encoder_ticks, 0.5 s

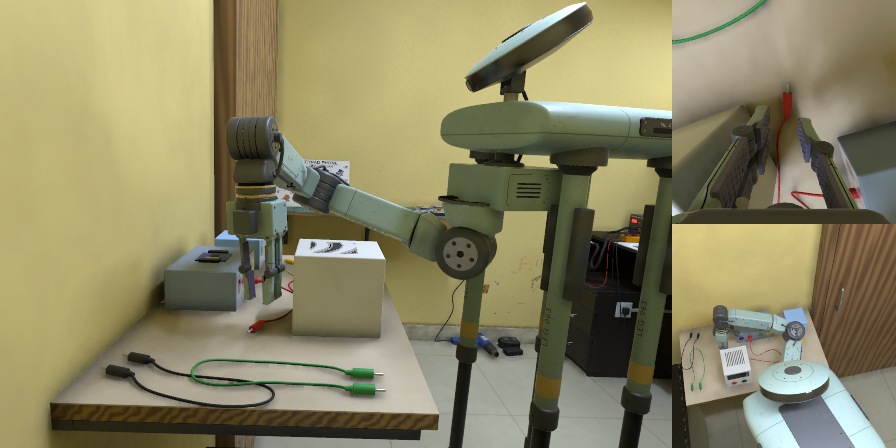R joints 44 103 -69 103 -67 106 -168, 663 88 68, -6 4 -100, 80 -59 -7, 30. Torso joints 592. Base. Camera 747 804 307, -28 -95 -17, -96 27 4
2547,3225,1259,3222,1280,3250,139,30,592,0,0,2048

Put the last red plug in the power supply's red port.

2556,3208,1227,3276,1226,3218,158,23,592,0,0,2048
